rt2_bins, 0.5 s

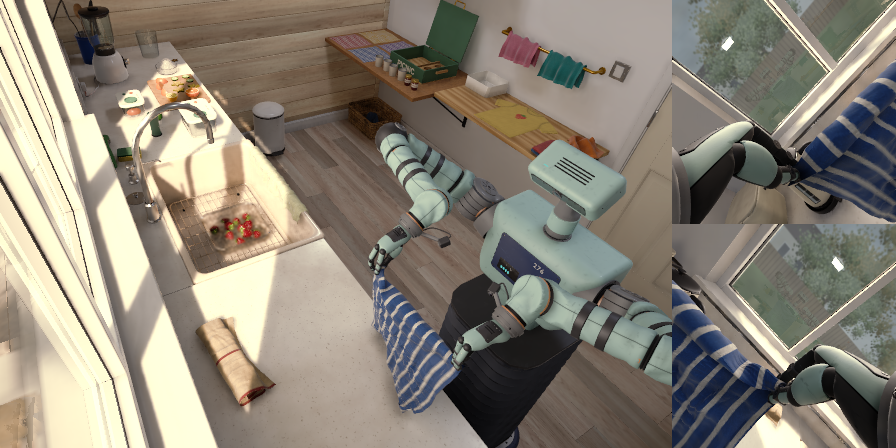R 448 -148 1273, 32 0 -95, 95 0 32, 0, tips 12 32 106, 18 44 106, 1 42 107. L 449 135 1273, 32 0 -95, -95 0 -32, 0, tips 12 -31 105, 18 -41 105, 4 -39 106. Base. Camera 938 397 2063, -41 -62 -67, -86 51 6

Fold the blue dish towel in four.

0 132 130 196 128 119 128 255 128 128 128 128 128 128 128 128 128 132 130 196 128 119 128 255 128 128 128 128 128 128 128 128 128 128 128 128
